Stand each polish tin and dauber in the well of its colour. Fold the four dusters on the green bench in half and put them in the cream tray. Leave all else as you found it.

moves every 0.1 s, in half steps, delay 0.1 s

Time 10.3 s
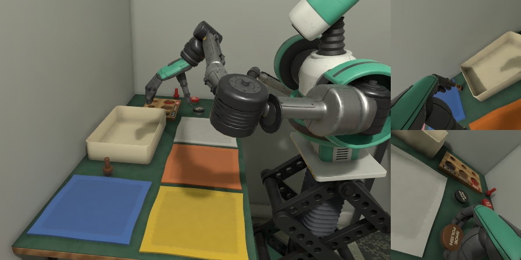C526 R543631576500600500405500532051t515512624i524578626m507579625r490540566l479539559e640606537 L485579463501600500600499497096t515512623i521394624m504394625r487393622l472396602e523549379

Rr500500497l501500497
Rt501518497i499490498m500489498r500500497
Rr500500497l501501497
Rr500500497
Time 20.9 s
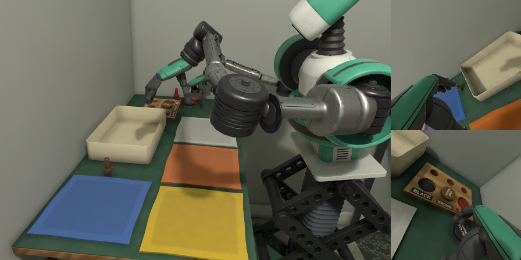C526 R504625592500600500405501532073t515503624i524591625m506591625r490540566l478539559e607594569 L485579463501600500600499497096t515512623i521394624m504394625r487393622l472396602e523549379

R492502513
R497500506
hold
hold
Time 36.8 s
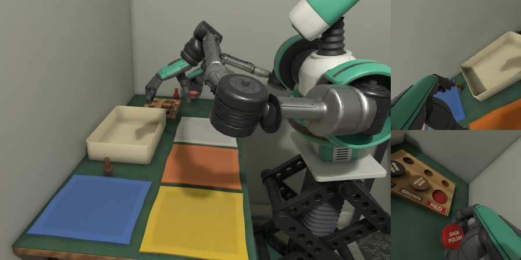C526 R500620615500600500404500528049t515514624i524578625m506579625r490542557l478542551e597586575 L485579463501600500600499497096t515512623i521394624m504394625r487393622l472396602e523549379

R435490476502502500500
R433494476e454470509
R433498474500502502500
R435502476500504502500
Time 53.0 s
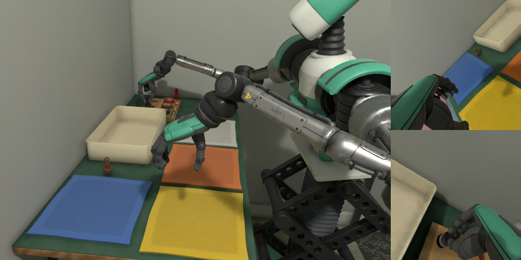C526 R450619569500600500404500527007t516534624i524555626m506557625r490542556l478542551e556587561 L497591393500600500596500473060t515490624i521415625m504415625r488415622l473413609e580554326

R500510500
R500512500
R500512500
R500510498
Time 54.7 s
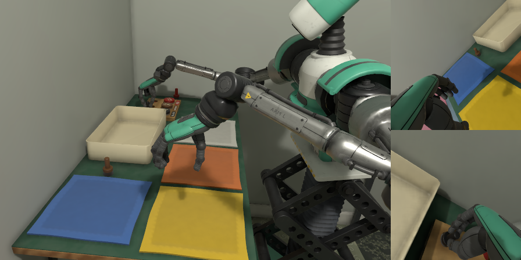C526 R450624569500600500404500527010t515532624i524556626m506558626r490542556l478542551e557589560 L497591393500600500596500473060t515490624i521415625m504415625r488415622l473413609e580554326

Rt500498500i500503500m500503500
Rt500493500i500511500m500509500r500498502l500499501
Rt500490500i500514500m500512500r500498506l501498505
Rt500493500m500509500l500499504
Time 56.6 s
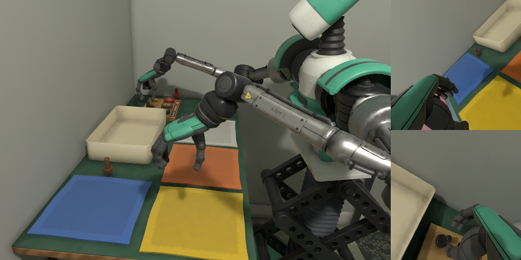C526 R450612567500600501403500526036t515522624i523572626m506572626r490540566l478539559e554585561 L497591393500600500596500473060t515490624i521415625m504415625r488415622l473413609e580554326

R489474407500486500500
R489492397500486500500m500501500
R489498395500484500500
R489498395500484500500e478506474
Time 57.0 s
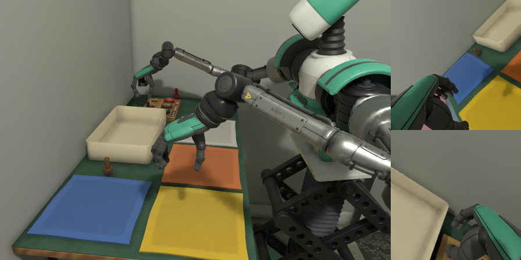C526 R448607548500600501401500517037t515521624i523573626m506573626r490540566l478539559e550587556 L497591393500600500596500473060t515490624i521415625m504415625r488415622l473413609e580554326

R489498395500484500500
R489500395500484500500t500499500
R489498395500484500500
R489498395500486500500
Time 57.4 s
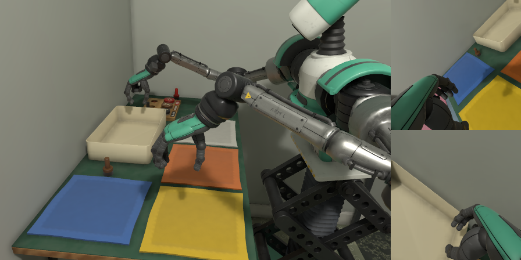C526 R446607527500600501400500505037t515521624i523573626m506573626r490540566l478539559e545588549 L497591393500600499596500473060t515490624i521415625m504415625r488415622l473413609e580554326

R489498395500486500500
R489498395498484500500i500501500
R491498396498484500500
R489498395500484500500
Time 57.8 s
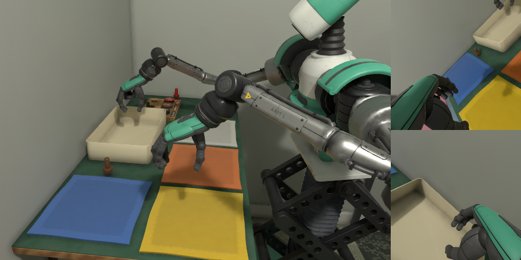C526 R444607505500600500400500495038t515521624i523573626m506573626r490540566l478539559e538589539 L497591393500600499596500473060t515490624i521415625m504415625r488415622l473413609e580554326

R489500395500486500500
R489498395500486500500t500499500m500501500
R491498396500484500500e473486448
R489496395500484502500
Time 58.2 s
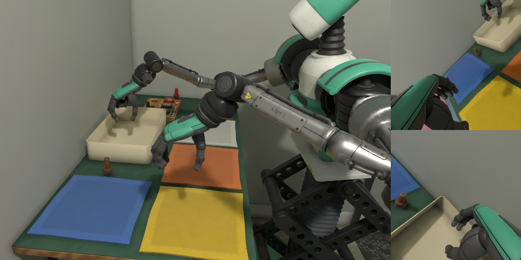C526 R442607483501600501401501484039t515520624i523573626m506574626r490540566l478539559e532587528 L497591393500600499596500473060t515490624i521415625m504415625r488415622l473413609e580554326

R489498397500484502500
R489502397500484502500i500501500
R489510399500486500500
R489522407500488500500
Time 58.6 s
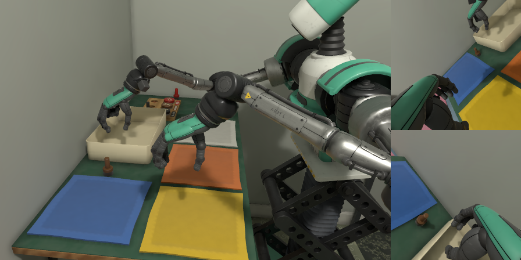C526 R440607462500600501404500473040t515520624i523574626m506574626r490540566l478539559e528583514 L497591393500600499596500473060t515490624i521415625m504415625r488415622l473413609e579554326

R487538427500492502500
R487544452500494502500
R492536473
R496520487
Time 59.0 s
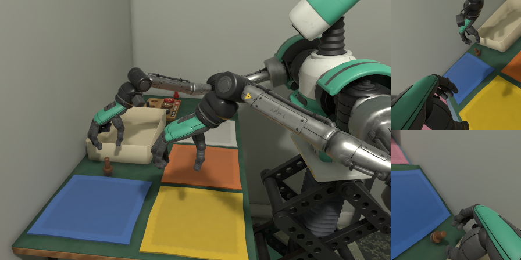C526 R438614448500600501405501468040t515520624i523574626m506574626r490540566l478539559e528582504 L497591393500600500596500473060t515490624i521415625m504415625r488415622l473413609e580554326

R499510496
hold
hold
hold
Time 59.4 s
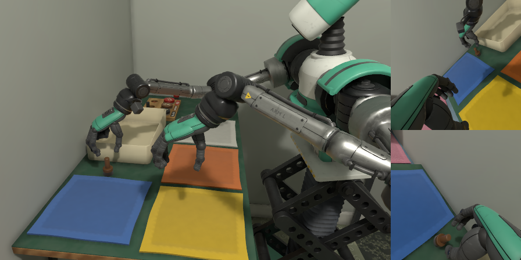C526 R437617447500600500405500468040t515520624i523574626m506574626r490540566l478539559e528582504 L497591393500600500596500473060t515490624i521415625m504415625r488415622l473413609e580554326

hold
R502502500i500499500
R502504500t500501500m500499500
R502512498t500505499i500497499m500497499r500500499
R500518498t500502500i500498500m500498500r501500500
R500524498t500503500i500497500m500498500
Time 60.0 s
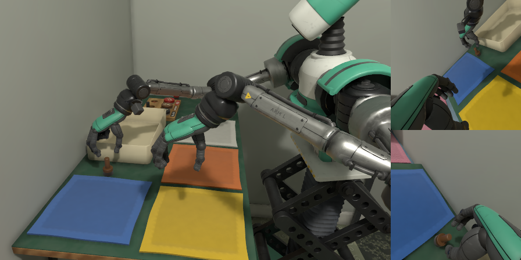C526 R438618447500600501405500468035t515522624i523572625m506572625r490540566l478539559e528583504 L497591393500600500596500473060t515490624i521415625m504415625r488415622l473413609e580554326

R500524500498500500500t500499500i500499500
R502524500
R502520500t500499500r499500500
R500514500
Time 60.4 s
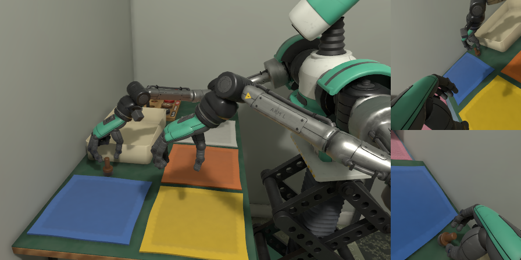C526 R438623447500600500405500468034t515522624i523571625m506571625r491540566l479539559e529585504 L497591393500600500596500473060t515490624i521415625m504415625r488415622l473413609e580554326

R500508500
R500504500
hold
hold
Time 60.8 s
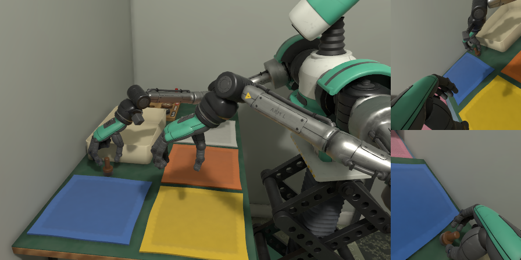C526 R438625447500600500405500468034t515522624i523571625m506571625r490540566l479539560e529586504 L497591393500600500596500473060t515490624i521415625m504415625r488415622l473413609e580554326

hold
Rt500504500i500496500m500495500
hold
Rt500504500i500495500m500495500
Rt500503500i500495500m500495500
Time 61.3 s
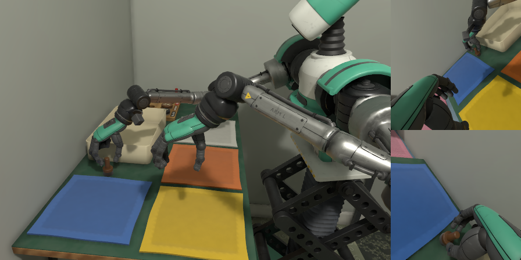C526 R438625447500600500405500468026t515526624i523567625m506566625r490540566l479539560e529586504 L497591393500600500596500473060t515490624i521415625m504415625r488415622l473413609e580554326

Rt500503500i500495500m500495500
Rt500503500i500495500m500495500
Rt500504500i500495500m500495500
Rt500504500i500495500m500495500
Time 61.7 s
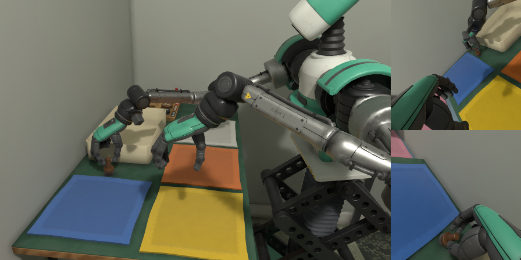C526 R438625447500600500405500468016t515529624i524560625m506560626r490540566l479539560e529586504 L497591393500600500596500473060t515490624i521415625m504415625r488415622l473413609e580554326

Rt500504500i500495500m500494500
Rt500499500i500495500m500499499
Ri500495500m500500499
Ri500495500
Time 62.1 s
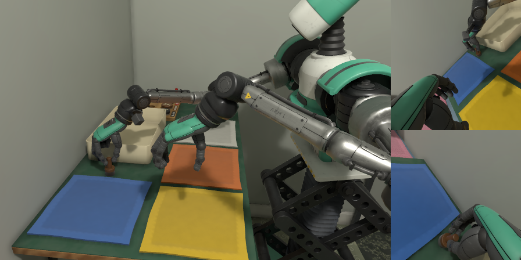C526 R438625447500600500405500468012t515530624i524554626m506558625r490540566l479539560e529586504 L497591393500600500596500473060t515490624i521415625m504415625r488415622l473413609e580554326

Rt500507499i500499499m500496499
Rt501512497i499497498m500493498r500500497l500500498
Rt501516496i499496498m500491497l501500497
Rt501513496i499496498r500500497
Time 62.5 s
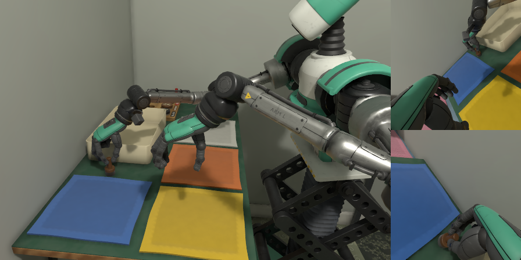C526 R438625447500600500405500468007t516533624i523552625m506557626r490540564l479540558e529586504 L497591393500600500596500473060t515490624i521415625m504415625r488415622l473413609e580554326

Rt500513496i499495498m499490496r500500497l501501498
Rm499490495l501500498
Rr500500497l500500498
hold
Ri499497499r500501497l500500498
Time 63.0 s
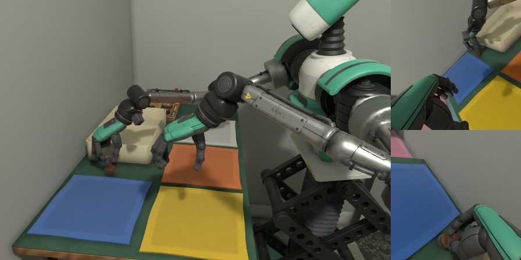C526 R438625447500600500405500468006t516533624i524551624m506557626r490540560l479540554e529586504 L497591393500600500596500473060t515490624i521415625m504415625r488415622l473413609e580554326

R500494500
R502484500r500501498l500501498
R502464500
R502440500
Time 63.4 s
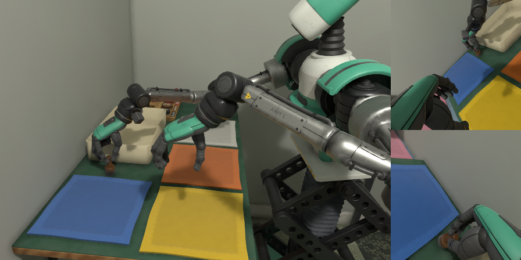C526 R438622447500600500405500468006t516533624i523551624m506557626r490541557l478541552e529585504 L497591393500600500596500473060t515490624i521415625m504415625r488415622l473413609e580554326

R502420500m499490495r500501499l500501499
R504406503502502500500e485458506
R505410519502504500500
R509424548500506500500t499513496i499497499r500501499
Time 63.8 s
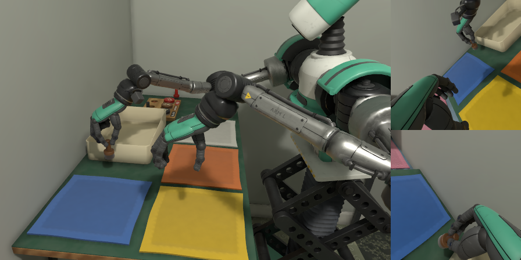C526 R438604448499600500405500469006t516533624i523551624m506557626r490542557l478542551e526578506 L497591393500600500596500473060t515490624i521415625m504415625r488415622l473413609e580554326

R511454576500510498500
R511478593500514498500
R510496598500514500500
R511500603500514500500
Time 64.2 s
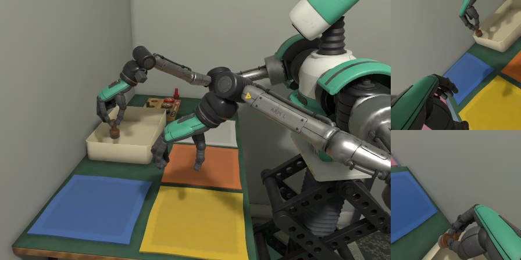C526 R440598466500600500403500477006t516533624i523551625m505557626r490542556l478542551e528580517 L497591393500600500596500473060t515490624i521415625m504415625r488415622l473413609e580554326

R511500603500514498500
R511500603500514498500
R511500601500514500500
R511500601500514500500
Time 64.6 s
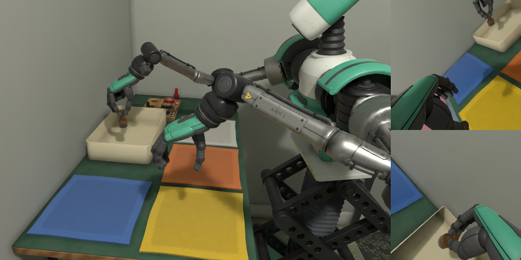C526 R442598487500600500401500487006t516533624i523551625m505557626r490542556l478542551e532584530 L497591393500600500596500473060t515490624i521415625m504415625r488415622l473413609e580554326

R511500603500514500500e526504558
R511500603500514498500e526500556
R511498601500514500500
R511500601500514500500t498513496i499498499m500489495r499501500
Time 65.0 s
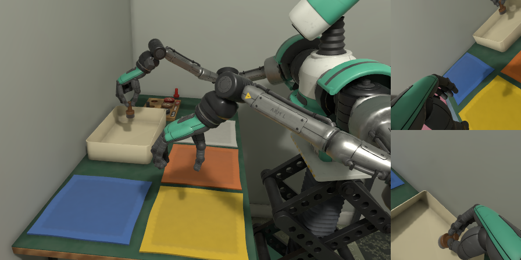C526 R444598508500600500400500497006t516533624i523551625m505557626r490542556l478542551e538585542 L497591393500600500596500473060t515490624i521415625m504415625r488415622l473413609e580554326

R511500601500514500500
R511498603500516498500
R511500603500516498500
R511498603500514500500
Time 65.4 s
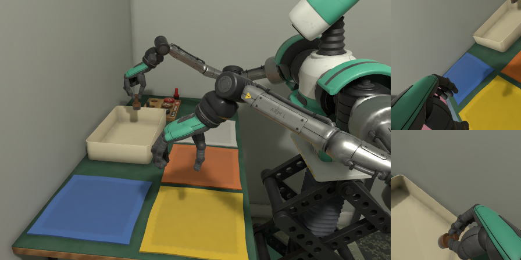C526 R446598529500600500400500507006t515533624i523551625m506557626r489543556l478542551e543585550 L497591393500600500596500473060t515490624i521415625m504415625r488415622l473413609e580554326

R511500601500514500500
R511500601500514500500
R511500601500514500500
R511500603500514500500
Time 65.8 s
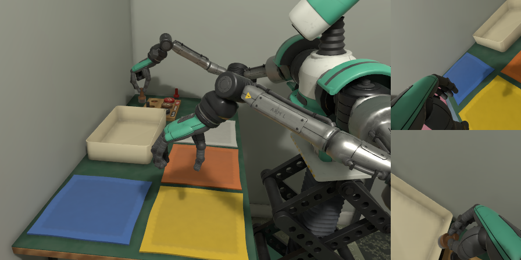C526 R448598549500600500401500517006t515533624i523551625m506557626r489543556l478542551e548583557 L497591393500600500596500473060t515490624i521415625m504415625r488415622l473413609e580554326

R511498603500514500500
R511498601502514500500
R511498601502514500500t498513496i500499500m499488494
R511500601500514500500e511478520
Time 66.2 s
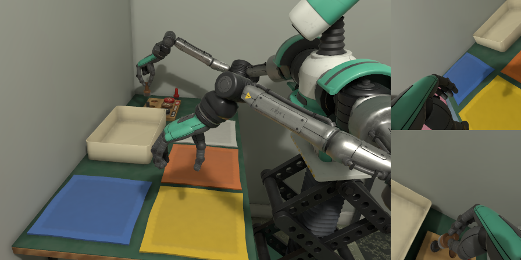C526 R450598570500600500404500527006t515533624i523552625m506557626r489543556l478542551e552581561 L497591393500600500596500473060t515490624i521415625m504415625r488415622l473413609e580554326

R511516593500514500500
R509542578502512500500
R504566553502510500500
R502574529
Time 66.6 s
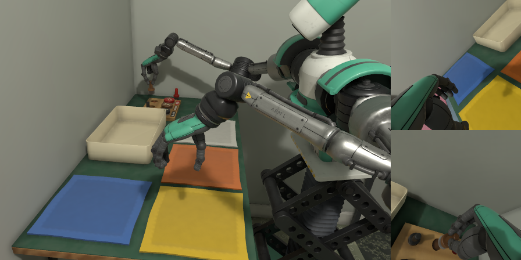C526 R452605587500600500406500535006t515533624i523552625m505557626r489543556l478542551e554580563 L497591393500600500596500473060t515490624i521415625m504415625r488415622l473413609e580554326

R501564508500504500500
R500544502
R500522500
hold
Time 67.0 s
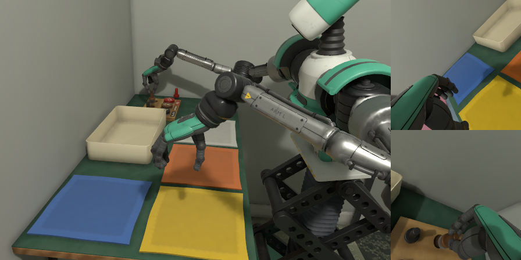C526 R452615588500600500407500537006t515533624i523552625m505557626r489543556l478542551e555583563 L497591393500600500596500473060t515490624i521415625m504415625r488415622l473413609e580554326

R500502498
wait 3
R500500500
R498502502
R496504501
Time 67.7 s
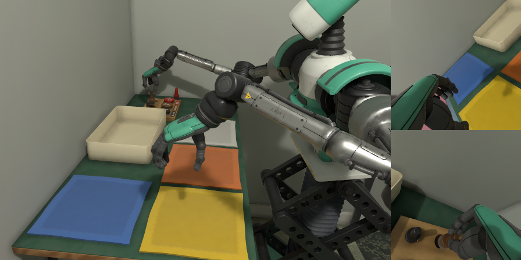C526 R451616588500600500407500537006t515533624i523552625m505557626r489543556l478542551e555583562 L497591393500600500596500473060t515490624i521415625m504415625r488415622l473413609e580554326

R496506499
R496508499
R498510502
R500510502
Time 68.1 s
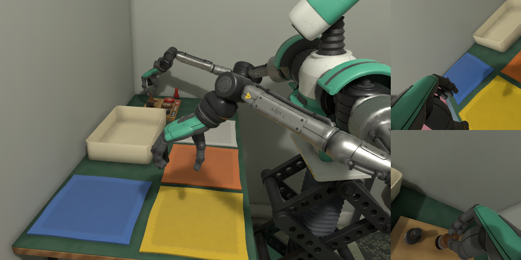C526 R450618588500600500407500537006t515533624i523552625m505557626r489543556l478542551e554584562 L497591393500600500596500473060t515490624i521415625m504415625r488415622l473413609e580554326

R502510500
R502510500t497512496m501488493
R500510500
R500512500
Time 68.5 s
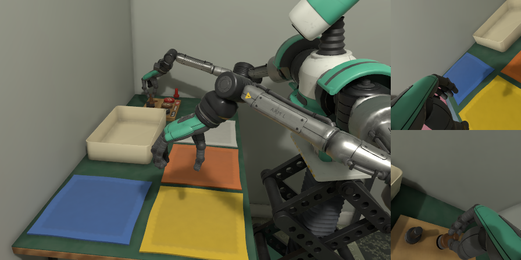C526 R451620588500600500407500537007t515533624i523552625m507557626r489543556l478542551e555584562 L497591393500600500596500473060t515490624i521415625m504415625r488415622l473413609e580554326

R500512500
R500512500
R500510500
R500510498498498500500
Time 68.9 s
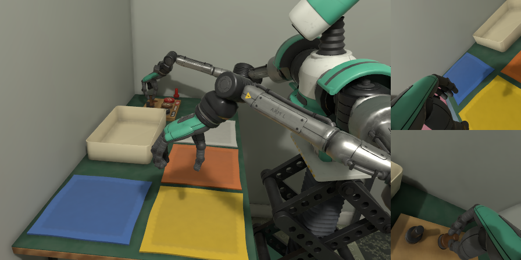C526 R451622588500600500407500537007t514532624i523551625m508557625r489543556l478542551e555585561 L497591393500600500596500473060t515490624i521415625m504415625r488415622l473413609e580554326

R500506498
R500500500500500500500t500514496m498488494
hold
hold
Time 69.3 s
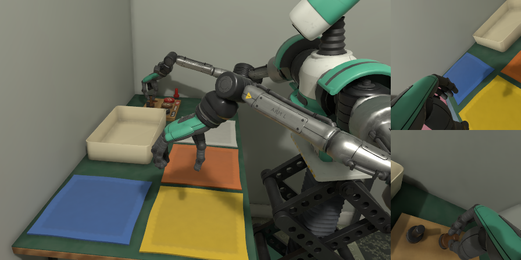C526 R450623588500600500407500537007t513532624i523551625m507557625r489543556l478542551e555585561 L497591393500600500596500473060t515490624i521415625m504415625r488415622l473413609e580554326

hold
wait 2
Rt501512497m499489495
R502500500t500505499m499495498
Rt500499500i500501500m500501500
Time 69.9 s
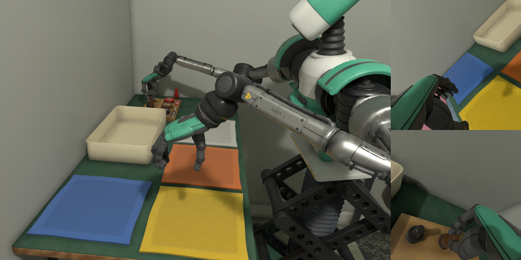C526 R450623588500600500407500537007t514532624i523551625m507557625r489543556l478542551e555585561 L497591393500600500596500473060t515490624i521415625m504415625r488415622l473413609e580554326

Rm500501500
Rt500498500i500502500m500502500
Rt500498500i500503500m500502500
Rt500496500i500506500m500505500
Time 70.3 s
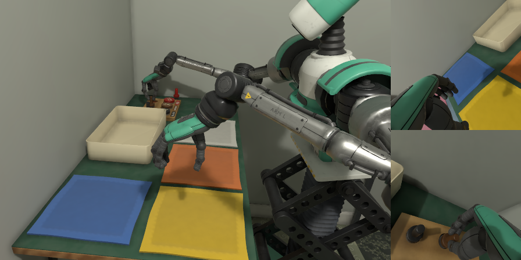C526 R451623588500600500407500537012t514530624i523553625m506559625r489543556l478542551e555585561 L497591393500600500596500473060t515490624i521415625m504415625r488415622l473413609e580554326

Rt501491500i500515501m500510500r500500503l500500503
Ri500516501m500511500r500498506l501498505
Rt501496500m500507500r500499504l500499503
Rr500498505l501498503
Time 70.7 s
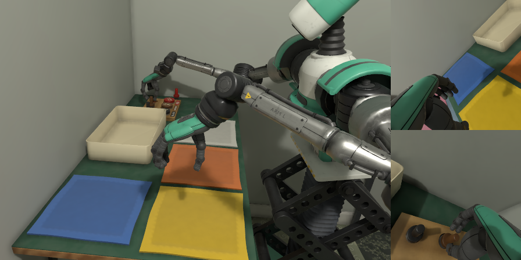C526 R451623588500600500407500537033t514522624i523569626m507570625r490542560l478540555e555585561 L497591393500600500596500473060t515490624i521415625m504415625r488415622l473413609e580554326

Ri501501500r500499504l501498503
Rt500501500r500498503l501499503
Rr500500502
Rl500500501
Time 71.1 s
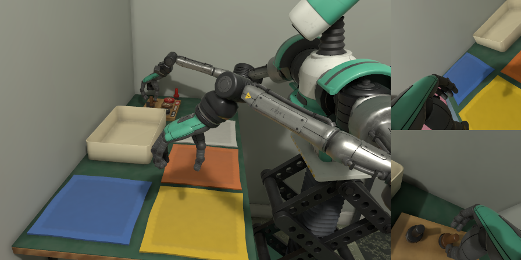C526 R451623588500600500407500537034t515522624i524571626m507571625r490540566l478539559e555585561 L497591393500600500596500473060t515490624i521415625m504415625r488415622l473413609e580554326

Rr500500501
hold
R500498500
R500492500
R500484500
R502468500500502502500
R504452501
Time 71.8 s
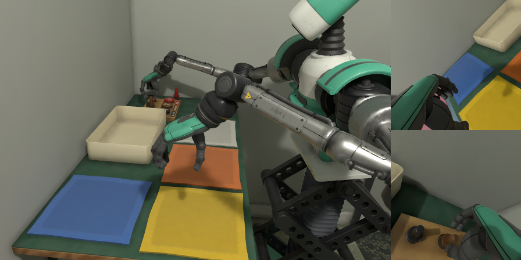C526 R451621588500600500407500537034t515522624i524571626m507571625r490540566l478539559e555584562 L497591393500600500596500473060t515490624i521415625m504415625r488415622l473413609e580554326

R509440505503508505500
R514438512505516505500
R521454519507524507500
R526476526509530507500
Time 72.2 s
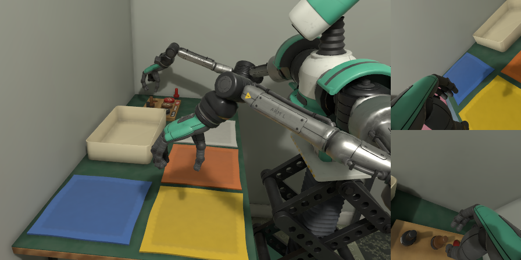C526 R453609590497600503410496544034t515522624i524571626m507571625r490540566l478539559e557582565 L497591393500600500596500473060t515490624i521415625m504415625r488415622l473413609e580554326

R530494527511534508500
R530496529511534508500
R530498529511534508500
R530500529511534508500
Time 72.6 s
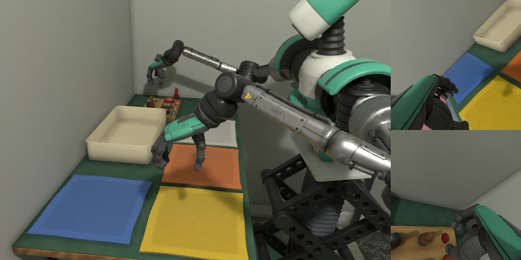C526 R458607596493599511423487563034t515522624i524571626m507571625r490540566l478539559e563584568 L497591393500600500596500473060t515490624i521415625m504415625r488415622l473413609e580554326

R528500528511534508500
R528500528511534508500
R528500528511534508500
R530500529513534506500
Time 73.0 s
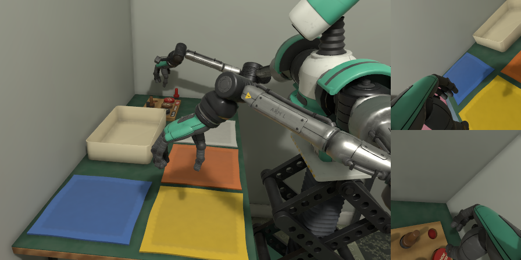C526 R464607602491597520441478578034t515522624i524571626m507571625r490540566l478539559e566585569 L497591393500600500596500473060t515490624i521415625m504415625r488415622l473413609e580554326

R530500529513534506500
R528500526511534506500
R528502526511534508500
R528502528511532508500t500501500m500499500
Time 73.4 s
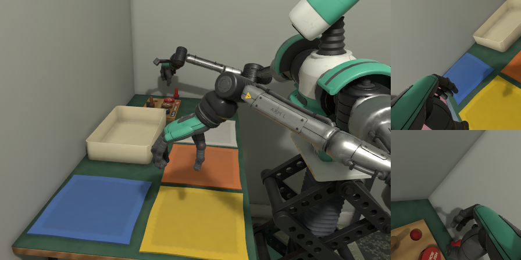C526 R470607608492595530463469588034t515522624i524571626m507571625r490540566l478539559e567586568 L497591393500600500596500473060t515490624i521415625m504415625r488415622l473413609e580554326

R528502528511532508500
R528502530511534506500e490500497
R527508534511534506500e487500494
R526516542511534506500e483502489
